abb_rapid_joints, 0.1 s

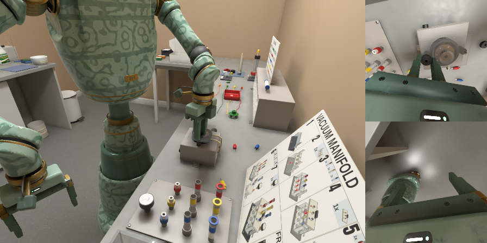R joints 26 58 -51 89 82 -81 48, 375 -407 837, 0 0 -100, 0 -100 0, 110. L joints 48 9 -58 76 81 -118 -83, 468 52 918, 0 0 -100, -11 99 0, 25. Torso joints 446. Base. Camera 831 -400 1282, -62 62 -48, 70 71 2
T_ROB_R: MoveAbsJ [26.1,58.4,-51.1,89.1,82.2,-80.8,48.2], vmax, fine, tool0;
T_ROB_R: g_MoveTo 110.0;
T_ROB_L: MoveAbsJ [48.3,8.8,-58.2,75.9,81.4,-118.1,-82.5], vmax, fine, tool0;
T_ROB_L: g_MoveTo 24.9;
Set_torso [445.6];
Set_base [0.0,0.0,0.0];

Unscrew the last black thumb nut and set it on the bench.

T_ROB_R: MoveAbsJ [26.1,58.5,-51.1,89.2,82.3,-80.8,48.2], vmax, fine, tool0;
T_ROB_L: MoveAbsJ [47.0,7.7,-56.0,75.9,80.1,-120.0,-53.3], vmax, fine, tool0;
T_ROB_L: g_MoveTo 19.0;
Set_base [0.0,-0.1,0.0];
